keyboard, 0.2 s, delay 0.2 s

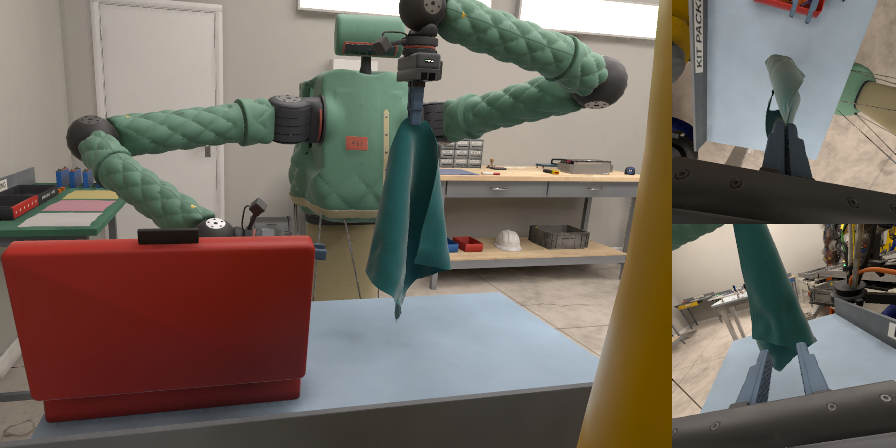R -22 284 977, 99 10 12, 12 0 -99, 30. L 155 16 1016, 0 100 0, -21 0 98, 2. Base. Camera 504, 1 22 97, 100 -4 0

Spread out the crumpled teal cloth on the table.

L> x2
